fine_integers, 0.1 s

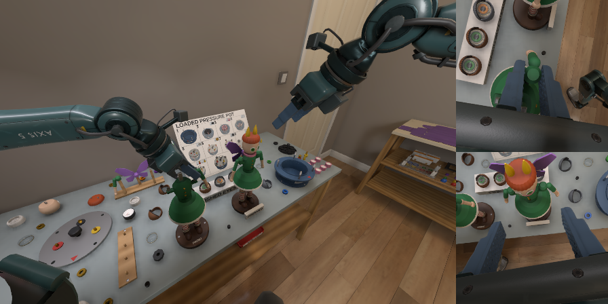R 495 -43 1153, 38 44 -81, 76 -65 0, 65. L 408 185 1014, 38 -38 -84, -71 -70 0, 17. Base. Camera 116 21 1287, 82 19 -54, 22 -97 0
49514,-4259,115251,-25137,-11688,-8057,6511,40789,18461,101403,26026,-10942,7670,1749,0,0,0

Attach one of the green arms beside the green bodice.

49512,-4301,115246,-25134,-11686,-8058,6511,41125,18744,100800,26063,-10860,7760,18,-4,-31,3
